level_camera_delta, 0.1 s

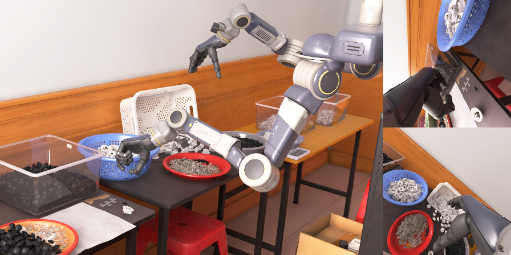R 69 353 1921, 0 100 0, -81 0 59, 96, tips 15 -12 123, 21 106 124, 4 106 125, -13 107 122, -28 104 102. L -163 615 1579, -39 81 -44, 77 2 -64, 10, tips 18 -29 106, 18 -65 108, 7 -43 74, -10 -40 66, -21 -40 59. Camera 717, 2 28 96, 100 -7 0

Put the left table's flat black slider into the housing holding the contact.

R501512500500500500500 L501512500500500500501t500500500m500500500r500500500l500500500
